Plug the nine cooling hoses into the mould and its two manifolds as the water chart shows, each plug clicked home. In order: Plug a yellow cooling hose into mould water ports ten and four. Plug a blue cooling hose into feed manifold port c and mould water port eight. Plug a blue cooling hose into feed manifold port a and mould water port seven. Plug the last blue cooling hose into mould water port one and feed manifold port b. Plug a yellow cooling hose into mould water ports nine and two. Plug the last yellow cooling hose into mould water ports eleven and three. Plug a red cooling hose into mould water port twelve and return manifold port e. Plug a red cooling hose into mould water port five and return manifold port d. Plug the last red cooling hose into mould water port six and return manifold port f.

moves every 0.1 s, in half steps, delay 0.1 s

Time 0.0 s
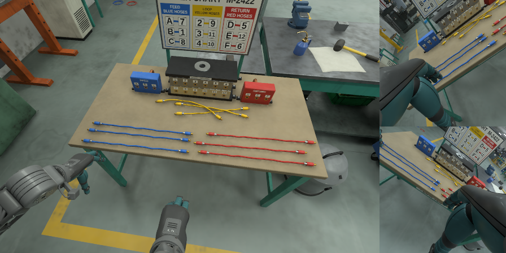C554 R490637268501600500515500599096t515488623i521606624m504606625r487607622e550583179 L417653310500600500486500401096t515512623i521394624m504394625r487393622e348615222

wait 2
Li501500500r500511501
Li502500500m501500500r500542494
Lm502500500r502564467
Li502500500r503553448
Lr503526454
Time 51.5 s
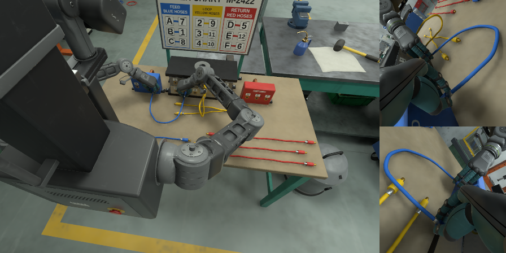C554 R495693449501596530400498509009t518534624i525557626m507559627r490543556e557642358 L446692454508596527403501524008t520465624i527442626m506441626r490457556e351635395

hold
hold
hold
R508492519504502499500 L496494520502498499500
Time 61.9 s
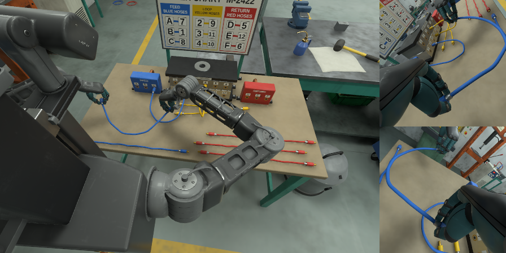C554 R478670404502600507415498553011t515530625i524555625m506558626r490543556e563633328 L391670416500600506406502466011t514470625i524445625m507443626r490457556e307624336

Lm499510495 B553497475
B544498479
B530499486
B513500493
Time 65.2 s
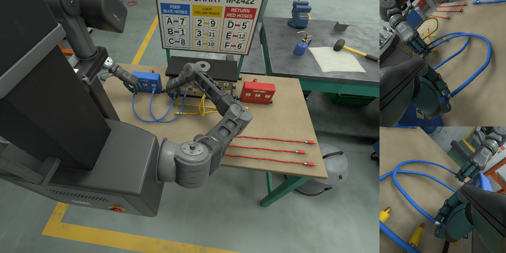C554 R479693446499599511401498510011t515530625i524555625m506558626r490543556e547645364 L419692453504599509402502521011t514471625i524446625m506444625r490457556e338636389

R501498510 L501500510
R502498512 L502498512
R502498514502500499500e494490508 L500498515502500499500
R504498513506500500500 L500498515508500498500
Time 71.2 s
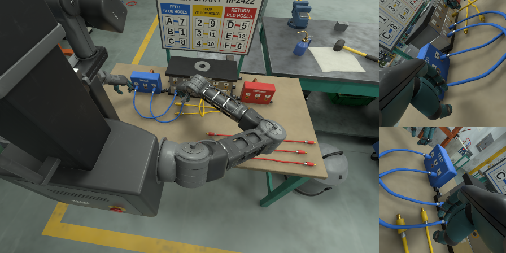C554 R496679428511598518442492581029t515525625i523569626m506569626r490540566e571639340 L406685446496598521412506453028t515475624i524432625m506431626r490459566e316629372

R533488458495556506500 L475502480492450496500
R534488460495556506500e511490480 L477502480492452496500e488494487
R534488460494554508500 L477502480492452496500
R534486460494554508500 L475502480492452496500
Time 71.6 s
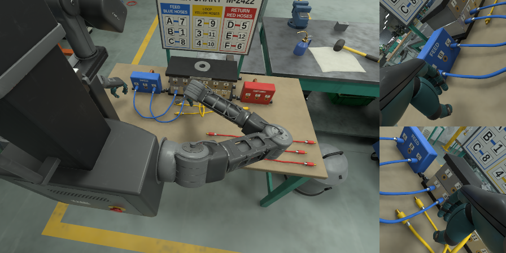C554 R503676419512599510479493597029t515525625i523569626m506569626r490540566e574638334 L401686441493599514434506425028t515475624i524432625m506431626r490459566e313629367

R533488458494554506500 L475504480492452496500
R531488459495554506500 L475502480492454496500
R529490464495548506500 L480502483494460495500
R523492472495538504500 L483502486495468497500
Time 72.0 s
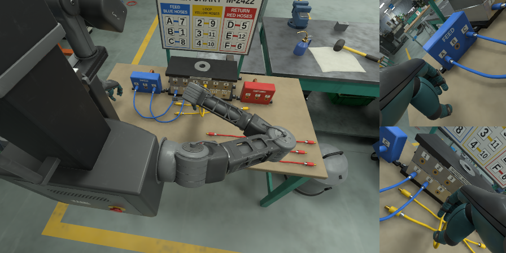C554 R510674410509600503518495598029t515525625i523569626m506569626r490540566e575637331 L396686437493600506463503407028t515475624i524432625m506431626r490459566e311629365

R514496485496520501500 L491502492497482499500
L497500499
R500500500
R498500501500500500500
hold
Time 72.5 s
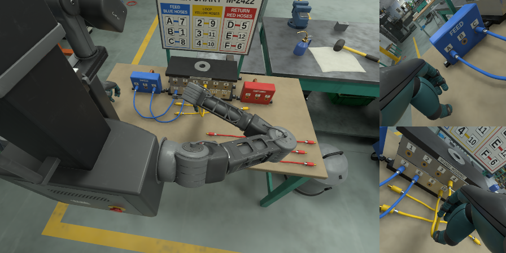C554 R513673407508600500530497595029t515525625i523569626m506569626r490540566e575637331 L394687436494600504474502403028t515475624i524432625m506431626r490459566e311629364

hold
B499500500
B492500503
B480500507
B466500512
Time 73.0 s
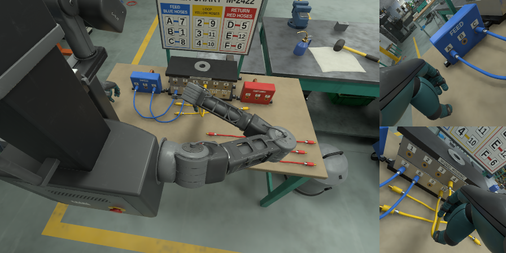C554 R512673406508600501530497595029t515525625i523569626m506569626r490540566e575637330 L394686434494600504475503403028t515475624i524432625m506431626r490459566e311629363

B453500516
B444501519
B439502520
B438503521
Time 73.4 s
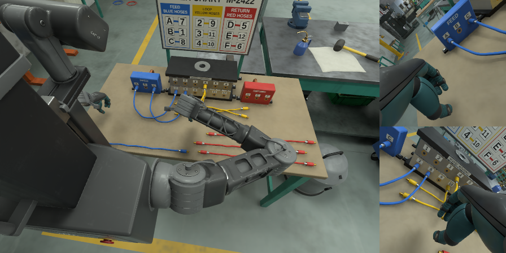C554 R504673389508600501525497597029t515525625i523569626m506569626r490540566e571637318 L384687411493600504479502402028t515475624i524432625m506431626r490459566e306629340

B441504520
B448504518
B458503515
B470503511
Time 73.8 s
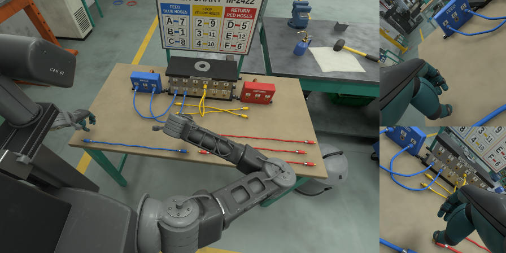C554 R494673368507600501520497598029t515525625i523569626m506569626r490540566e565637301 L373687383493600503485502401028t515475624i524432625m506431626r490459566e299629307

B485502505
hold
hold
hold
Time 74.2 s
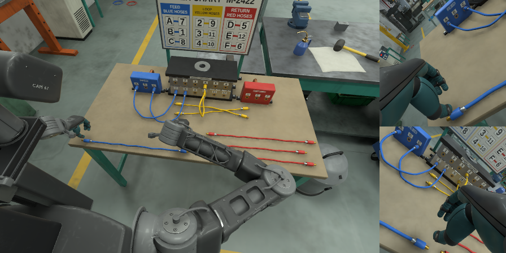C554 R491673363507600501519497598029t515525625i523569626m506569626r490540566e563637296 L371687377493600504486503401028t515475624i524432625m506431626r490459566e297629296

hold
hold
hold
hold
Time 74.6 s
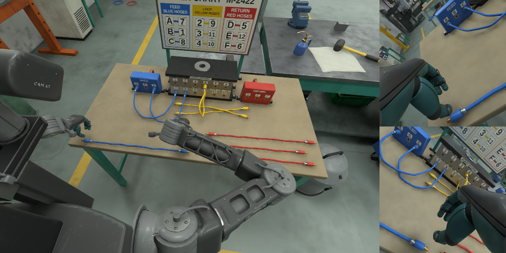C554 R492673364507600501519497598029t515525625i523569626m506569626r490540566e563637296 L371687377493600503486502401028t515475624i524432625m506431626r490459566e297629297

hold
R500506498 L500504498
R499534494500498500500 L497518492
R498568488500494500500 L495534485500498500500
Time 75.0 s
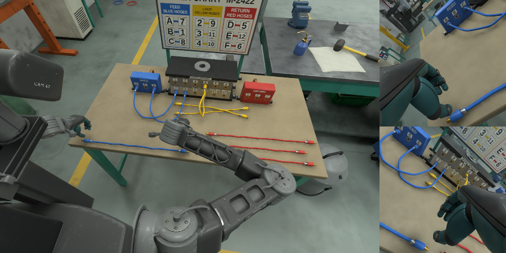C554 R492674364507600501518497598029t515525625i523569626m506569626r490540566e563637296 L371687377493600503486503401028t515475624i524432625m506431626r490459566e297629297

R497590482500494500500 L493546481
R496596480500494500500 L493550481
R498588486500496500500 L496544491
R499572492500496500500 L499538496498500500500
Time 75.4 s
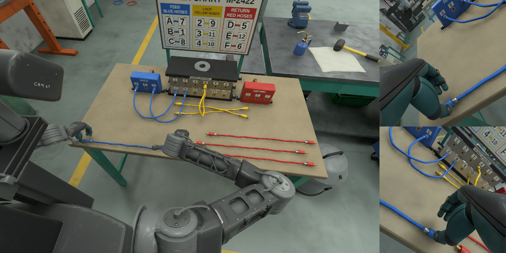C554 R491693360508600501514498599029t515525625i523569626m506569626r490540566e564642291 L370697374493600503487502401028t515475624i524432625m506431626r490459566e297632294

R500550498 L500532498
R500532498500500500500t500505500i500494500m500495500 L499528496t500496500i500504500m500506499
R500516498 L500516498
Ri500494500m500494500 Li500505500m500505500
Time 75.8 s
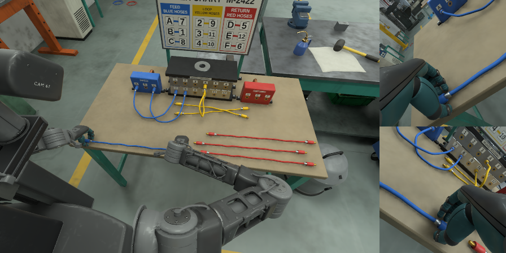C554 R491702359508600501513498599026t514526625i523566626m506567626r490540566e563645290 L370702373493600503487502401026t515475624i524433625m506434625r490459566e297634295

Rt501506500i500494500m500494500 Lt500495500i500505500m500504500
Rt501506500i500494500m500494500 Li500505500m500504500
Rt501507500i500493500m500494500 Li500505500m500505500
Rt501509499i500493499m500494499 Lt501493500i500505500m500505500
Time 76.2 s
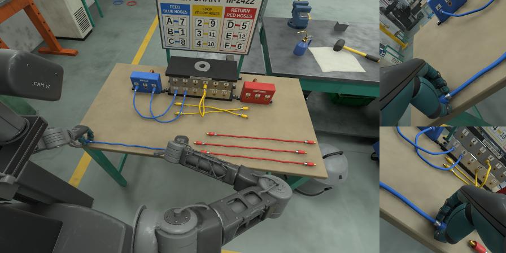C554 R491702359508600501513498599017t514527625i524559626m506560626r490540566e563645290 L370702373493600502487501401019t514474625i524439625m506440625r490459566e297634295

Rt501510499i500493499m500494499 Li500505500m500505500
Rt502508498i500498499m500498499 Lt501492500i500505500m500505500
Rt502514496i499497498m500497498r500500498 Lt501496499i500505500m500500499
Rt503519495i498495498m500495497r500500497 L498510498i500505500
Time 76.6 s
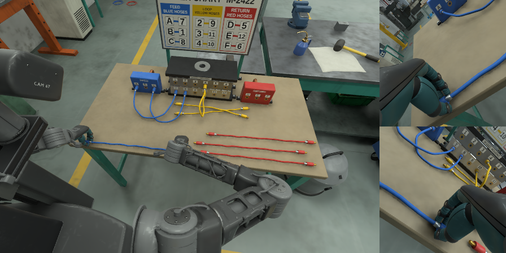C554 R491702359508600501513498599013t514527626i524554626m506557626r490540566e563645290 L370702373493600502487501401014t514473626i524445626m506444626r490459566e297634295

Rt503521494i498494498m500494497 Lt501488497i499502499m500504498r500500499
Rm500493497r500500497 Lt501483496i498503498m499507498r500500497
Rr500500497 Lt502479495i498505497m499508498
R502502502 L498504500m499507497r500500497
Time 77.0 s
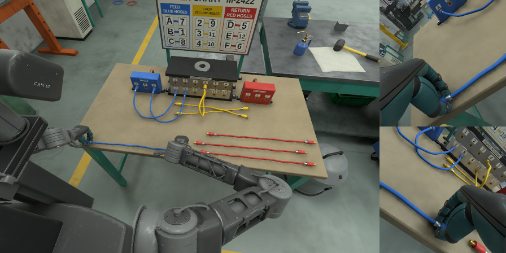C554 R491702359508600501513498599011t514529625i523555625m507557625r490540562e563645290 L370702373493600502487501401012t514472625i524446625m506444625r490459564e297634295

R500470502i499493497m499492496r500501497e503484508 L500472502r500500497
R495432505502498500500 L505434505502500500500m500508496
R492404512502488500500 L508402509502510500500i498507497m500509496r500500497
R492400514500474500500r500501497 L508398511500522500500
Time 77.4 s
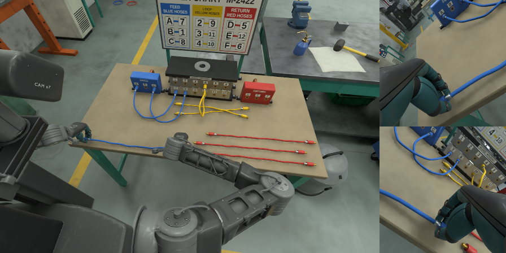C554 R490693360508600502511498599011t514530625i523555625m506558626r490541559e564643291 L370693374493600503486502401011t515470625i524445625m506443626r490459561e297632295

R491410518500462500500 L509410515500534500500t502482494r500499497
R490426522500452500500 L509426519500542498500
R488440524500448500500 L512440520500546498500e496474501
R482452526500448502500 L516452520500546500500t501482495r500499498
